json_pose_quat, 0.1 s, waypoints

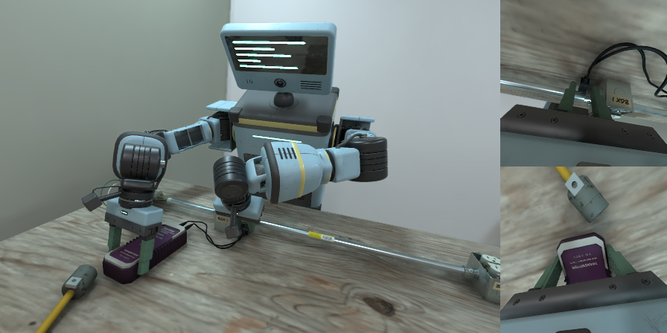R 674 -164 24, 20 -3 -98, -11 -99 0, 78. L 440 6 34, -59 -1 -81, 2 -100 0, 28. Base. Camera 1044 216 379, -91 -31 -27, -34 94 7
{"right": {"position": [0.674, -0.164, 0.024], "rotation": [0.007, 0.993, -0.055, 0.103], "gripper": 0.078}, "left": {"position": [0.440, 0.006, 0.034], "rotation": [0.003, 0.951, 0.010, -0.308], "gripper": 0.028}, "base": [0.000, 0.000, 0.000]}

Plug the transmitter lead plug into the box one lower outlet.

{"right": {"rotation": [0.008, 0.994, -0.056, 0.099], "gripper": 0.068}, "left": {"position": [0.438, 0.005, 0.022], "rotation": [0.003, 0.951, 0.009, -0.308]}, "base": [-0.001, 0.000, 0.000]}
